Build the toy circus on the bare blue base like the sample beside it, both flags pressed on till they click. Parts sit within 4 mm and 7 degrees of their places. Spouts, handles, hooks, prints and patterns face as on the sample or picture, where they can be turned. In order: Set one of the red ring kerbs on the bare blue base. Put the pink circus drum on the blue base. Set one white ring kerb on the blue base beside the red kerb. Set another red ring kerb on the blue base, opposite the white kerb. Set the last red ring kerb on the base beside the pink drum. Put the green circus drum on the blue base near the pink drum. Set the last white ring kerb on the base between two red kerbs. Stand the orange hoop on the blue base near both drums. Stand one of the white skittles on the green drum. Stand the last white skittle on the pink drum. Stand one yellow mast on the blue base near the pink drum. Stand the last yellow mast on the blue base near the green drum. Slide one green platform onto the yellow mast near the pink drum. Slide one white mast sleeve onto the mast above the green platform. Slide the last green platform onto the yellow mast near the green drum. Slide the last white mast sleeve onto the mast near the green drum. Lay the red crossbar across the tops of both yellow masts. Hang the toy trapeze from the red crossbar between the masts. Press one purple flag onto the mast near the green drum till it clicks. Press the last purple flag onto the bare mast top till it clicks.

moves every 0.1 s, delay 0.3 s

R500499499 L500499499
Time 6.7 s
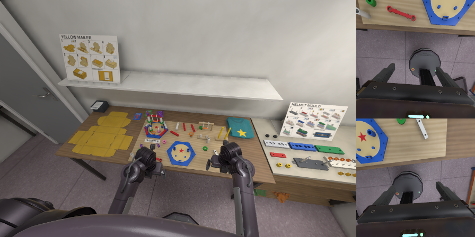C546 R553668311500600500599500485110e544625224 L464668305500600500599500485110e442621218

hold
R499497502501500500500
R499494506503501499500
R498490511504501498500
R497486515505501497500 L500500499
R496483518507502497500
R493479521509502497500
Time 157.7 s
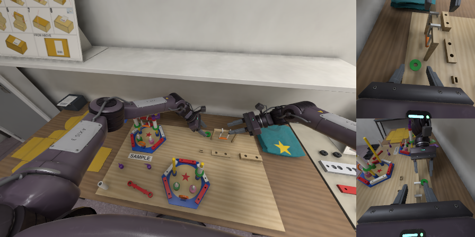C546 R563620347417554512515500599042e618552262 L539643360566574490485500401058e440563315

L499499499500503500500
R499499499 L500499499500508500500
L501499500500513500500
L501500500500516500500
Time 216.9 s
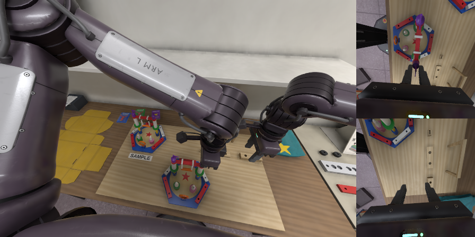C546 R568608306500600499515501599050e619528255 L521605295500600500515500599016e452504300

L493482500500500500534
L481485505
L466491510
L455496514
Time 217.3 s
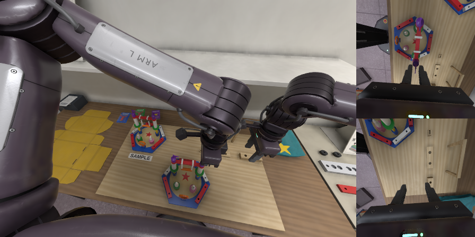C546 R568608306500600499515501599050e618528255 L520599296500600500515500599016e448501298

L449499516e456499494
L448501516e456501491
L449502515e457505490
L450502515e458507488
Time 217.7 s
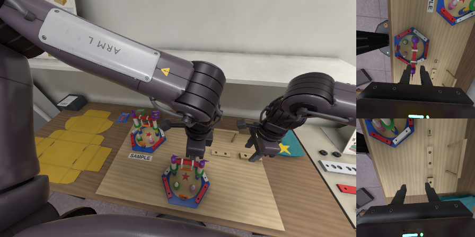C546 R568608306500600499515501599050e619528255 L505596301501600500515500599038e430500296

L450502516e460509486
L452502515e464510485
L456502513
L467501510
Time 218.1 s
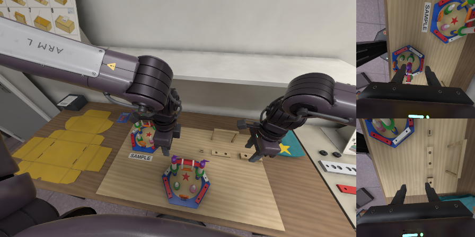C546 R568608306500600499515501599050e619529255 L482597308501600500515500599050e410503290

L479501506
L490500503
hold
hold
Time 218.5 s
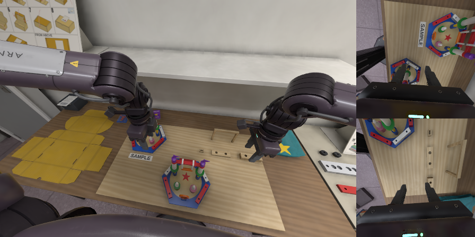C546 R568608306500600499515501599050e619529255 L466598313501600499515500599050e399507285

hold
hold
hold
hold
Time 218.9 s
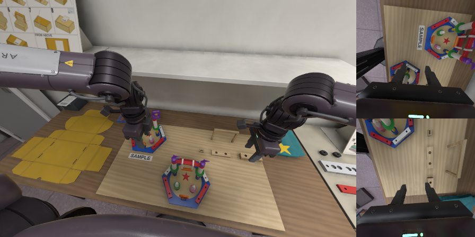C546 R568608306500600499515501599050e619528255 L464598314500600500515500599050e398507285

L501500499
hold
hold
hold
hold
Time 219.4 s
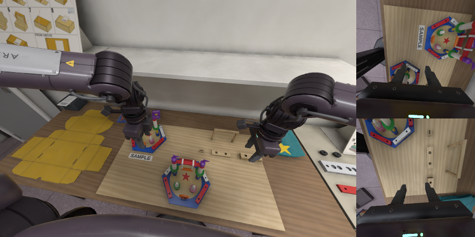C546 R568608306500600499515501599050e619528255 L464598314500600500515500599050e398507285

hold
hold
hold
hold
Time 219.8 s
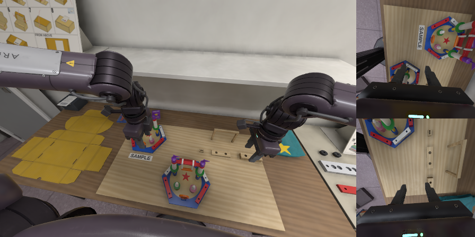C546 R568608306500600499515501599050e619528255 L464598314500600500515500599050e398507285

hold
hold
hold
hold
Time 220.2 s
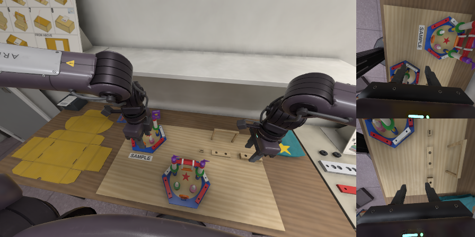C546 R568608306500600499515501599050e619528255 L464598314500600500515500599050e398507285

done
